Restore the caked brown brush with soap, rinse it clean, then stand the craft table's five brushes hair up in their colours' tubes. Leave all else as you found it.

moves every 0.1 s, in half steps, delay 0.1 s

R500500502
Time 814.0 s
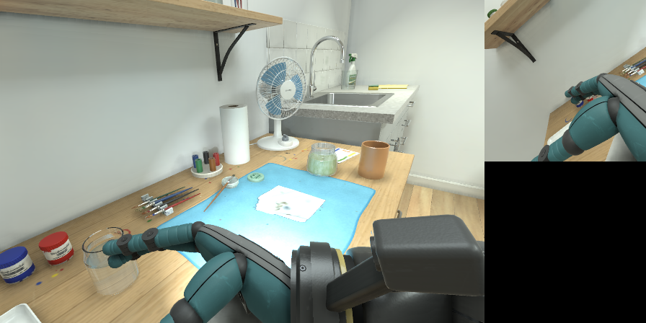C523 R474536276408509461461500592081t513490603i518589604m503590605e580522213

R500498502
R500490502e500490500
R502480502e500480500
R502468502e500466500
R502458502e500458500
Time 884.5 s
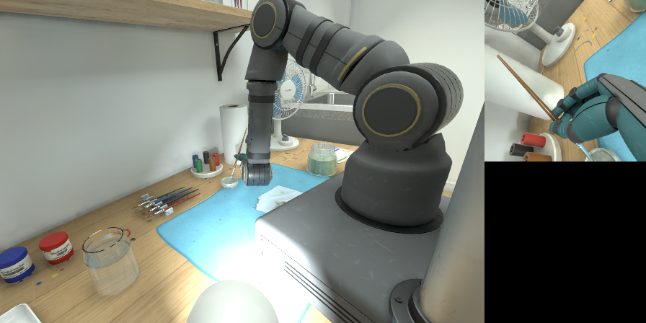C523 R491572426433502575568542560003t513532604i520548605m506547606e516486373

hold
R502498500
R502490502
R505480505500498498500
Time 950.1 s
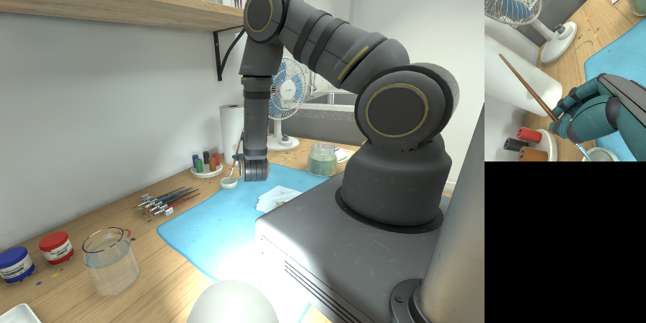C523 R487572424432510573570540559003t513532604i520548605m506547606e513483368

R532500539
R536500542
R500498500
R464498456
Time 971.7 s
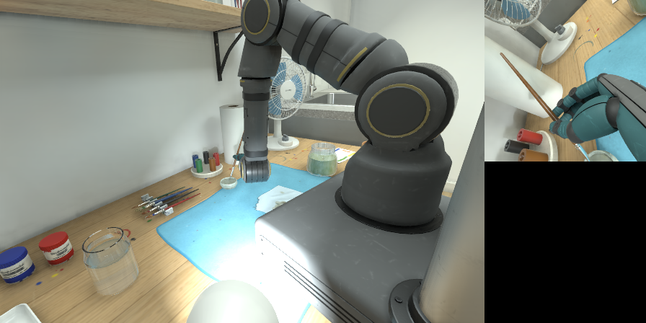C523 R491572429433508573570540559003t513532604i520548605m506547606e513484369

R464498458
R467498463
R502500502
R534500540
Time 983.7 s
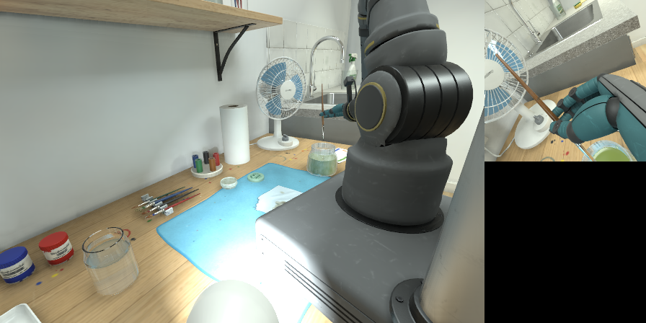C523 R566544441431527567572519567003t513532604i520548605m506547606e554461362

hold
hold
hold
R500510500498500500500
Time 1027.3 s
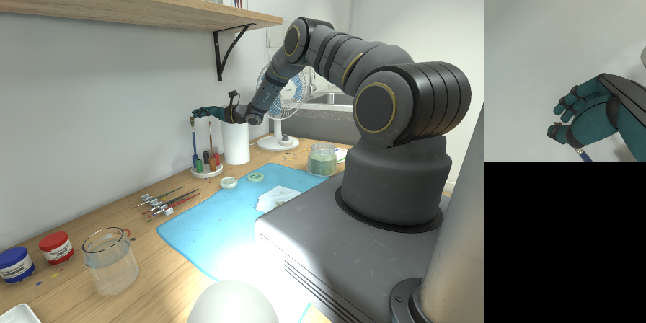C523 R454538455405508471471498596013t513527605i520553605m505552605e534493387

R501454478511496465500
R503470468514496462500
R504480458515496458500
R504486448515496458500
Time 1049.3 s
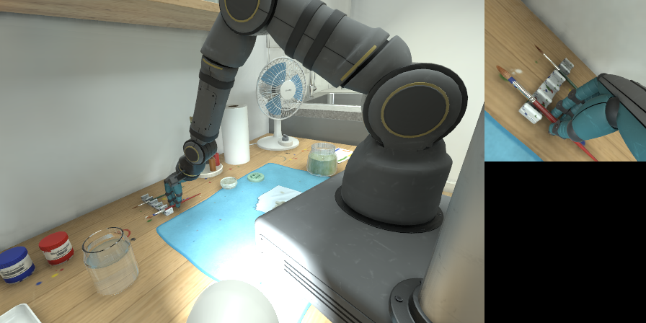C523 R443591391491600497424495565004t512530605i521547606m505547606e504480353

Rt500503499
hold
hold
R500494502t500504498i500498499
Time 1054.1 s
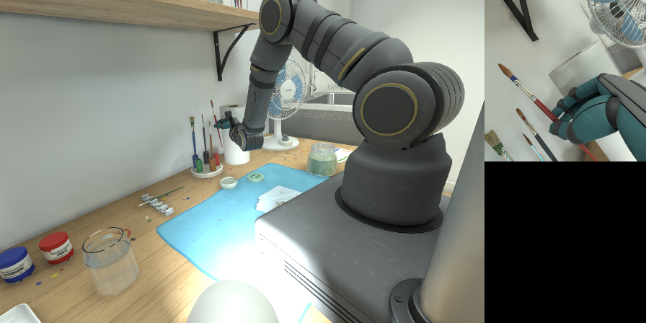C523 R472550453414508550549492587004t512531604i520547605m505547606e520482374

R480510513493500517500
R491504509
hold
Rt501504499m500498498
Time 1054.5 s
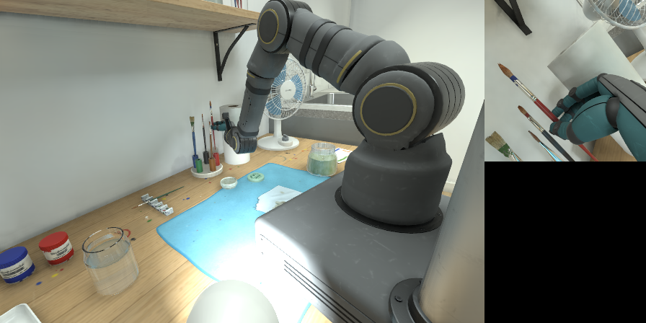C523 R469551455413502550550500587004t512531604i520547605m505547606e519486377

hold
hold
R500502500
R502506500
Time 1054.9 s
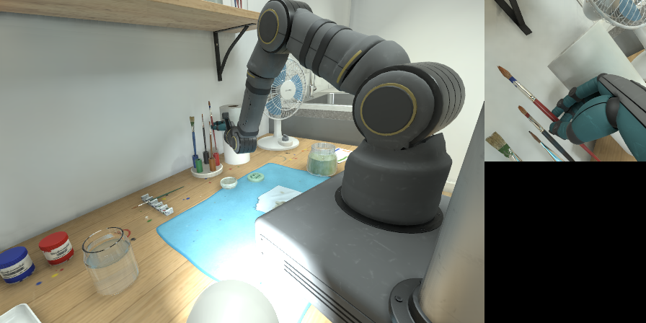C523 R469551455413502550550500587003t513531604i520547605m505547605e519486377

R502512498
R502518498e490514500
R502526498
R500534500
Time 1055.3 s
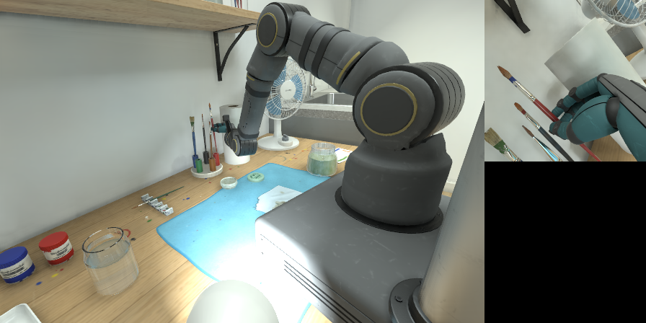C523 R469554455413502550550500587003t513531604i520547605m505547605e518489377

R502540500
R502546500
R502546500
R502544500
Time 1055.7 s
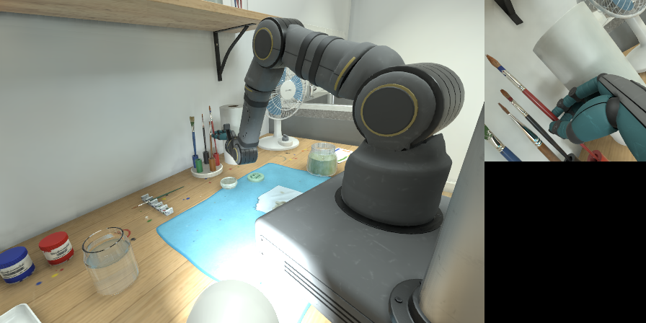C523 R469562455413502550550500587003t513532604i520547605m505547604e517495379

R500534500
R500522500
Rm500499501
R502502500m500500501
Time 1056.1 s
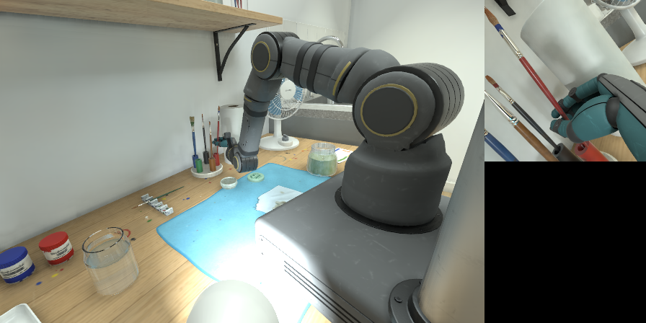C523 R469567455413502550550500587000t513534604i520546605m505546604e516499380

Rt499499501i500500501
Rt499501501i500497501m500496500
Rt499502501i500496500
Rt500502499i500498499m500499499
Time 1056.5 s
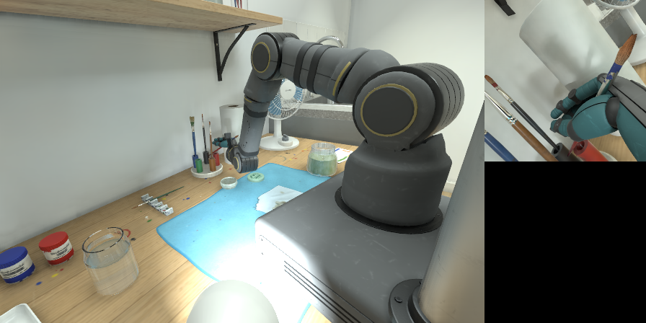C523 R469567455413502550550500587000t513535605i520544606m505543605e516499380

Rt500504499i499498499m500498499
Ri499498500
hold
Rt500502500i500499500m500499500
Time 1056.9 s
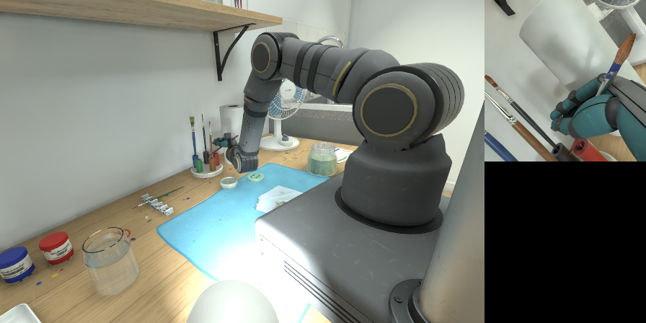C523 R469567455413502550550500587000t513536604i520544606m505543605e516499380

Rt500497500i500504500m500504500
Rt500492500i501507500m500508500
Rt500491500i500510500m500509500
Ri500506500
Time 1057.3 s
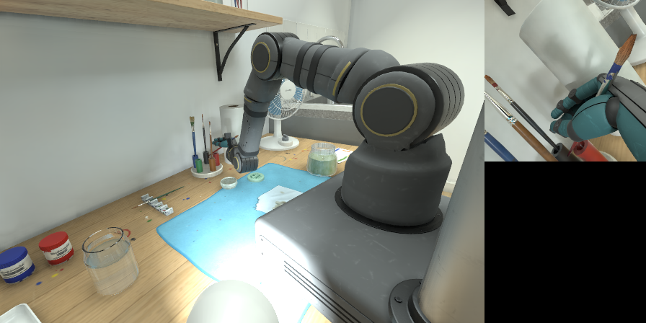C523 R469567455413502550550500587007t512530605i520549606m506550605e516499380

hold
hold
hold
hold
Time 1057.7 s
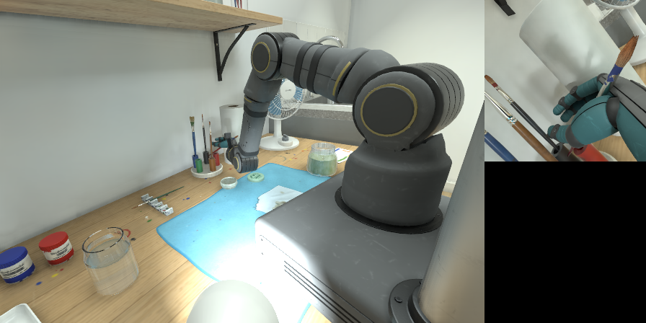C523 R469567455413502550550500587014t512526605i520552606m506553605e516499380

hold
R500502500498500500500
R502504500497500495500
R502506498493498491500
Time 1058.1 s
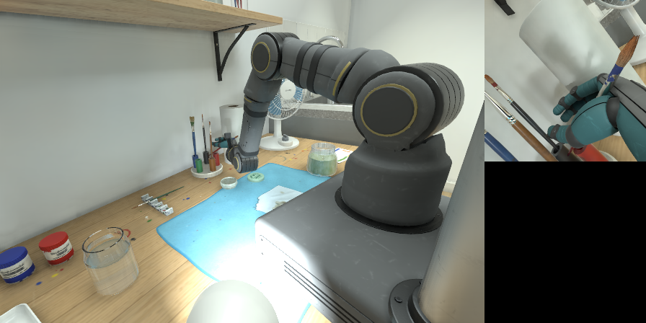C523 R469567455413502550550500587014t512526605i520552606m506553605e516499380

R503506496490498486500
R505510495486496484500
R505512495483496481500
R507512495483496479500
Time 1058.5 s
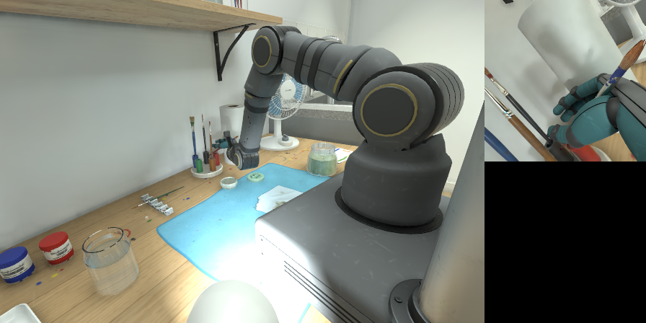C523 R469569454413514548548502587014t512526605i520552606m506553605e517495379

R507512495483498479500
R505510493485498481500
R505508495486498484500
R505506495488498486500
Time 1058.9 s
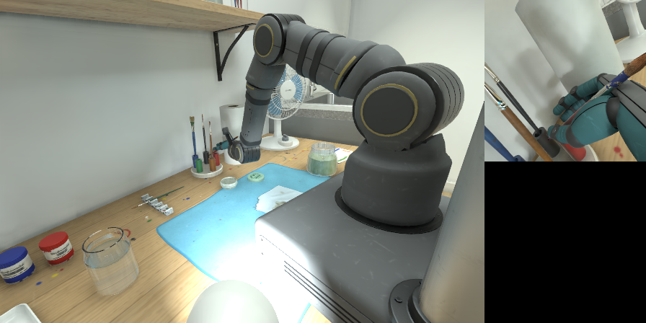C523 R470572453415529544548505588014t512526605i520552606m506553605e517491378

R504504499491498491500
R502502498495498493500
hold
hold
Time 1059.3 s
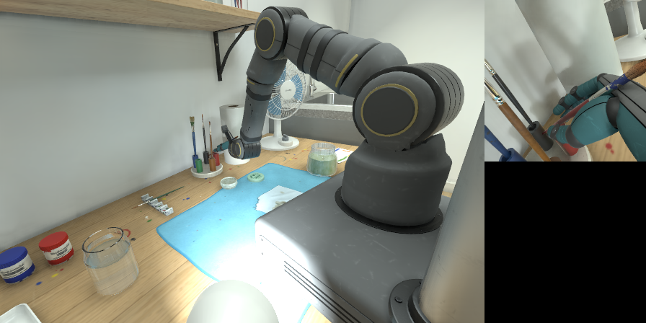C523 R471573452416535542547506588014t512526605i520552606m506553605e518489377

hold
Rt500505500i500496500m500497500
R500500500498498500500t500507500i500494500m500495500
Ri500494500m500495500
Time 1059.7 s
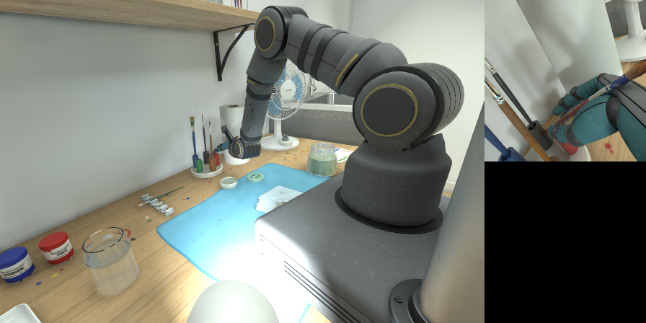C523 R471573452416535542547506588010t512528605i520550606m506552605e518489377

Rt500506500i500493500m500495500
Rt500505500m500495500
Ri500496499m500495500
Rt500503499m500499499
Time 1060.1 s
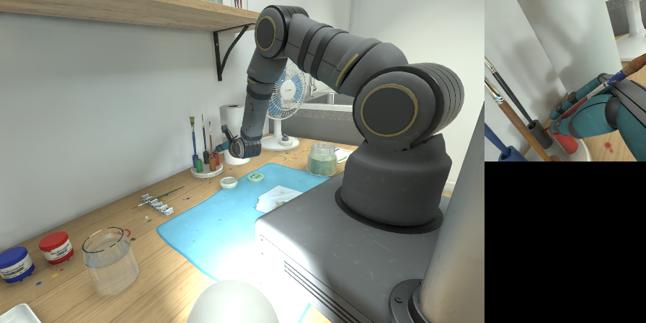C523 R471573452416535541546507588000t512533606i520543606m506546606e518489377

hold
hold
Ri500501500
hold
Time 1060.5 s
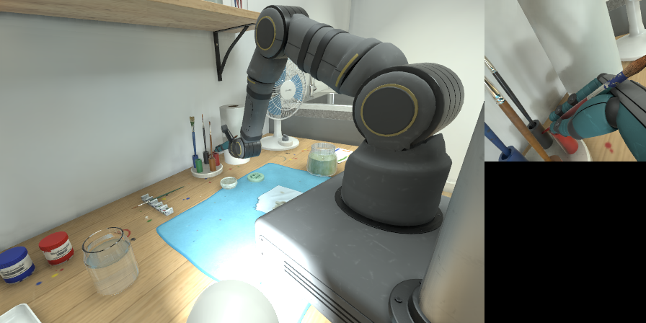C523 R471573452416535541546507589000t512533605i520542605m506546605e518489377

hold
R502498498t501505498m500499500
R505494497
R509490495
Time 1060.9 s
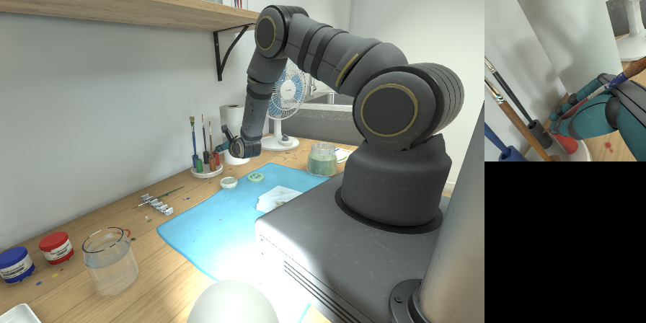C523 R471573452416535541546507589000t512533605i520542605m506546605e518489377

R511488494
R511488496
R509490495
hold
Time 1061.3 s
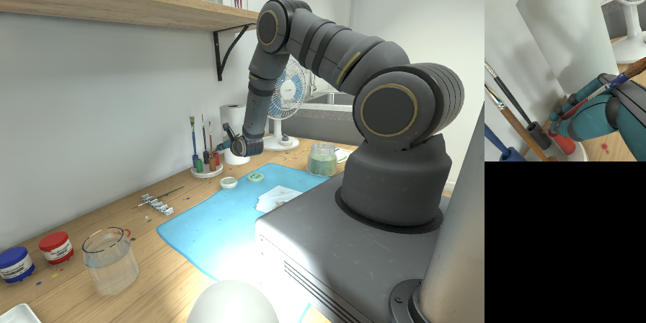C523 R472571451416535541546507589000t512533605i520542605m506546605e519486376

hold
hold
R500494502500500498500
R502488502499498494500
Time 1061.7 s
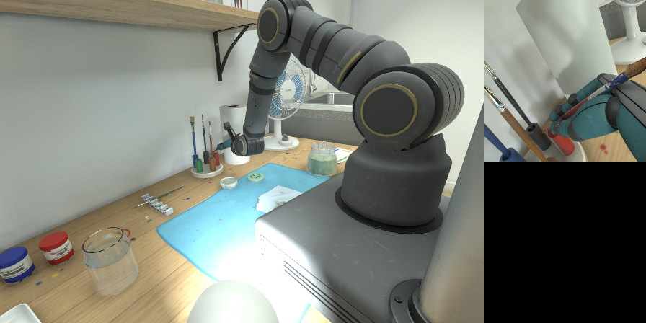C523 R473570451416535541546507589000t512533605i520542605m506546605e519486376

R502476502498496486500
R504466501497494479500
R504458501498492473500
R504452501499490469500
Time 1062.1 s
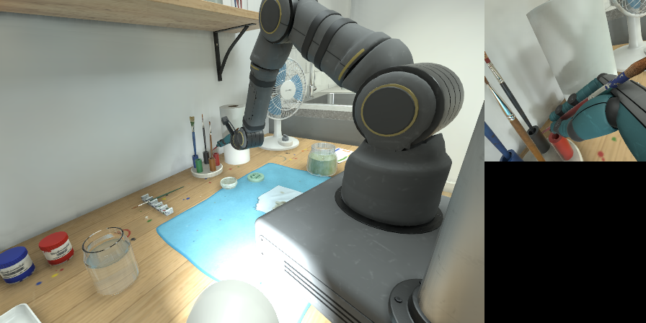C523 R473565451419545538544503590000t512533605i520542605m506546605e521480372

R504452499497488467500
R506454499497486467500
R507460497497484467500
R509464497497484467500
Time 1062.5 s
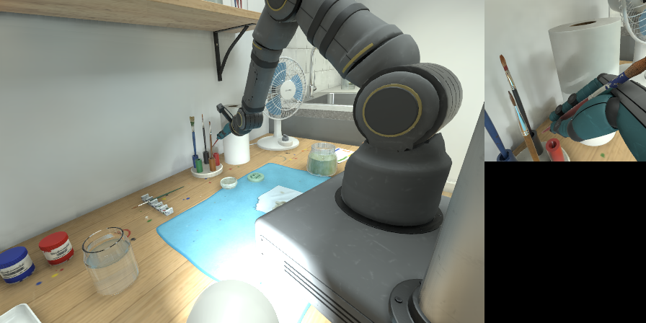C523 R475558450427561531536496593000t512533605i520542605m506546605e523472366

R507470497497482467500
R507474497497482469500
R505480497497482469500
R505484495499482469500
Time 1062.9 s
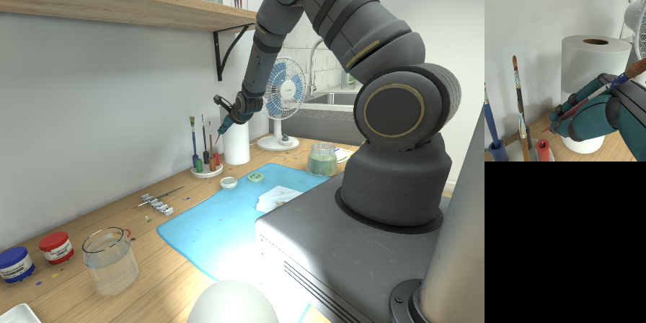C523 R476554449437575522525492597000t512533605i520542605m506546605e525468362

R503486494497480469500
R503488496496480471500
R498490498496480471500
R496492497496480471500
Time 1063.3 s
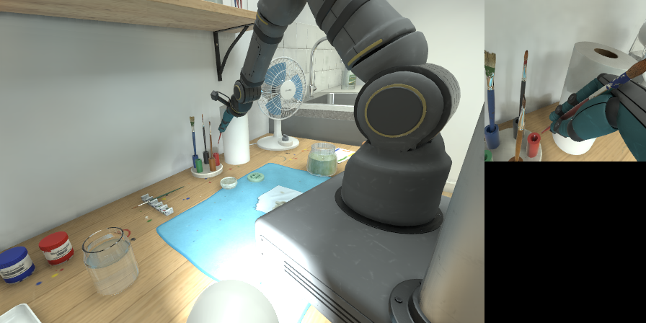C523 R477552448450585514511490599000t512533605i520542605m506546605e526467360

R494494497496478471500
R492496499494478473500
R492498499494478473500
R492500501494478473500
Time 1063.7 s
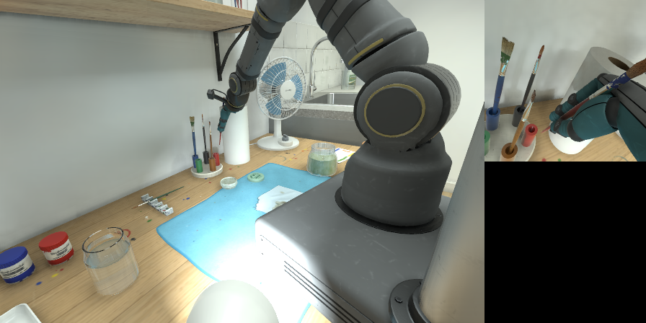C523 R476552447464593506496492600000t512533605i520542606m506546605e527467361

R490502502494476475500
R487504506492476476500
R484508510489474478500
R481510515489474480500
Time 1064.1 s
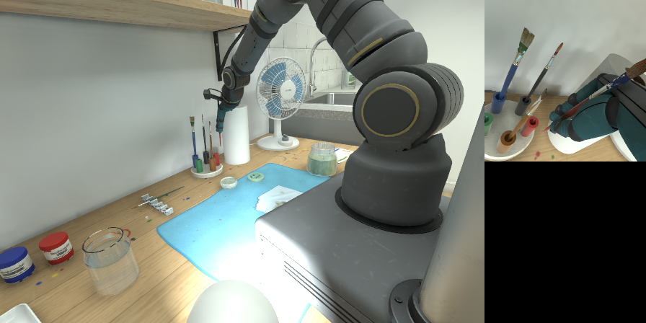C523 R474553448479598497481499598000t512533605i520542606m506546605e527469366

R478514525486474486500
R475516533483474491500
R476518539482476499500
R478516539485482504500
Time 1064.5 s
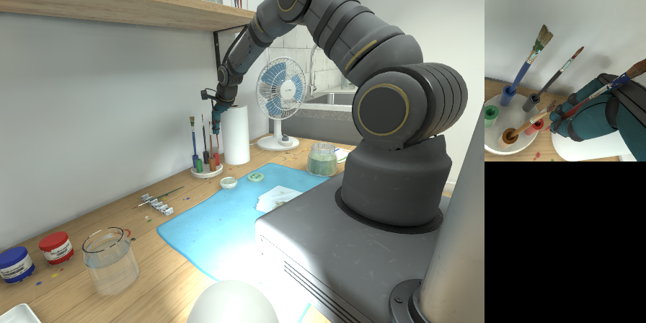C523 R470556452487598485466510593000t512533605i520542606m506546605e529478376

R485512532489488506500
R488508522493492507500
R494504511495496505500
hold
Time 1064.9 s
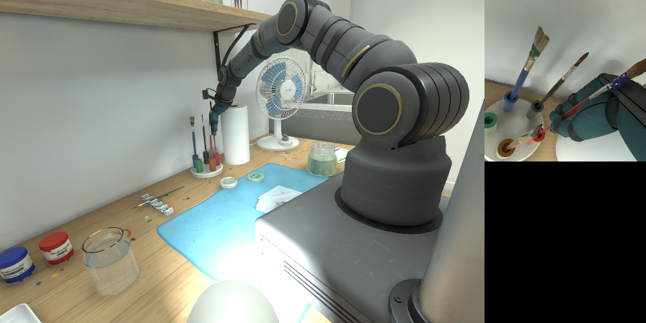C523 R468557456485597479460514591000t512533605i520542606m506546605e529485381

hold
hold
R502502500
R502504498
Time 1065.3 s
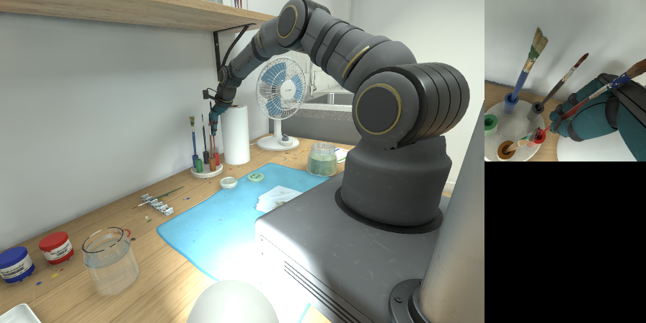C523 R467557457485596478459514590000t512533605i520542606m506546605e529486382

R502510498
R502514498
R502518498
R502520500
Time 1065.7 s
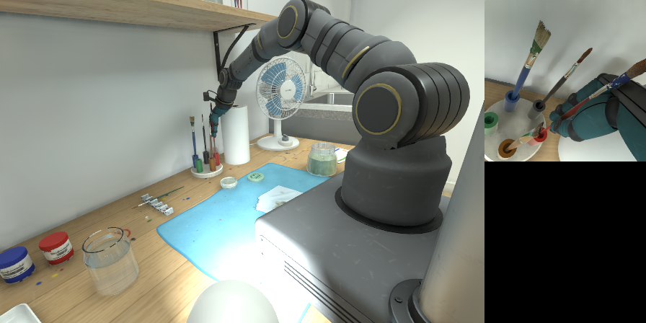C523 R468560456485596478460514590000t512533605i520542606m506546605e529486382

R502522500
R502528500t502505499m499498499
R500532500
R500538500
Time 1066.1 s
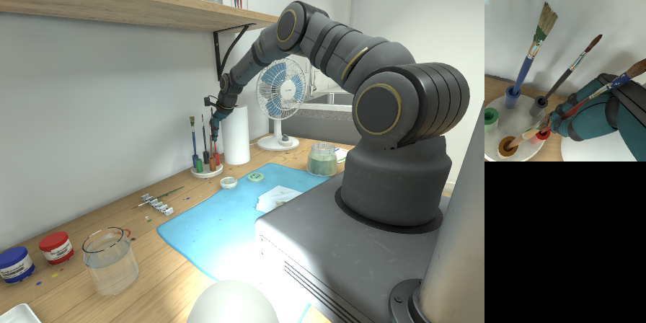C523 R468564456485596478460514590000t513533605i520543606m505546605e529488383

R500538498
R500538500
R500530500
R500520500
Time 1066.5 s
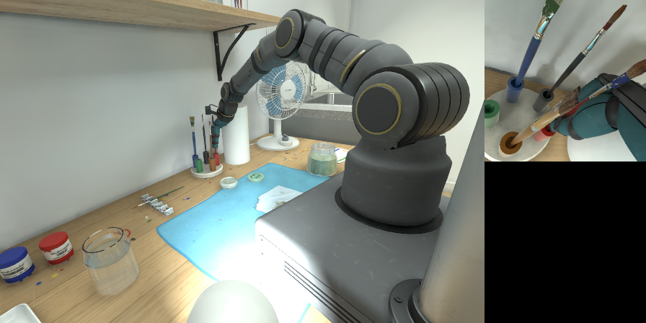C523 R468571456485596478460514590000t513534605i520543606m505545605e528491384

hold
Rt501504499m501500500
R500500500
hold
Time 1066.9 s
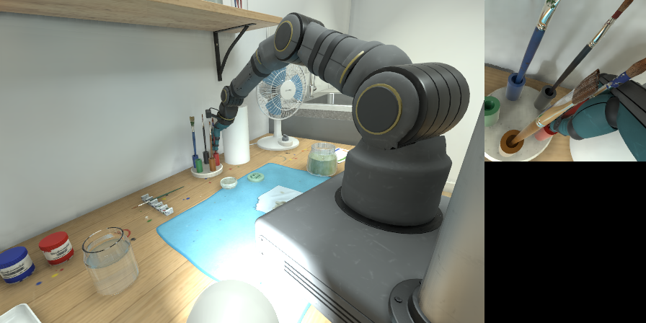C523 R468573456485596478460514590000t513534605i520543606m505545605e528492385

hold
hold
Rt500503499
Rt500501500
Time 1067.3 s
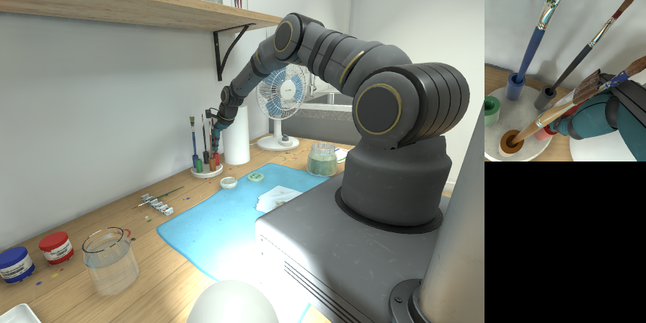C523 R468573456485596478460514590000t513534605i520543606m506545605e528492385

Rt500499500i500501500m500501500
Rt500499500m500502500
Rt500498500i500503501m500503500
Rt500498500i500505501m500503500
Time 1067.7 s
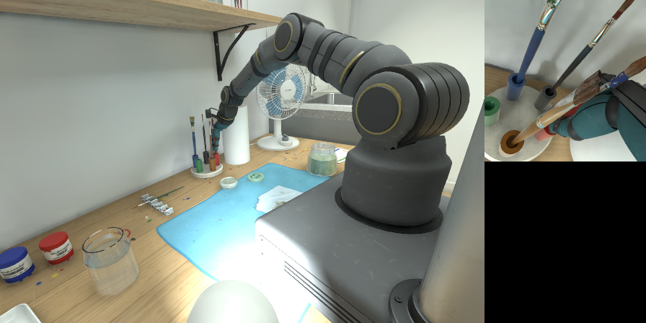C523 R468573456485596478460514590001t513531605i520543606m506547605e528492385

Rt500495499i500507500m500506500
Rt500493499i500511500m500508500
Rt500495499i500511500m500505500
Rt500497500i500506500m500502501
